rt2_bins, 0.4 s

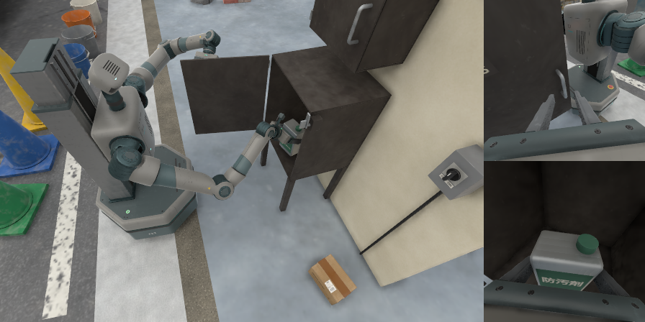R 874 -40 525, 76 31 -58, 37 -93 0, 110. L 409 293 675, -40 -72 -57, -87 48 1, 50. Camera 415 -891 1522, 11 58 -80, 98 -19 1

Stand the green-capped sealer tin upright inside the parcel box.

0 160 141 115 128 128 128 56 128 128 128 128 128 128 156
